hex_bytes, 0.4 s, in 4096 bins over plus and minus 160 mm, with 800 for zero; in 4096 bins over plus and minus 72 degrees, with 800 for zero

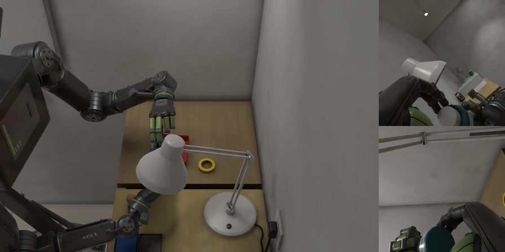R -93 1051 900, -7 -62 78, 91 28 31, 50, tips 15 14 124, 24 80 125, 6 79 125, -10 43 56, -22 42 51. L -92 1023 931, 8 64 -76, 9 76 65, 37, tips 15 -20 124, 24 -74 125, 6 -71 125, -10 -43 56, -22 -42 51. Base. Camera 1281, 0 71 70, 100 0 0

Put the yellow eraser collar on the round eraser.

800800800800800800A0D8008008008008008008008008008008008008008008007E18596EA7E37F97F844E80B8BC8017FF7567FF8017288008038268427FA816831800800800
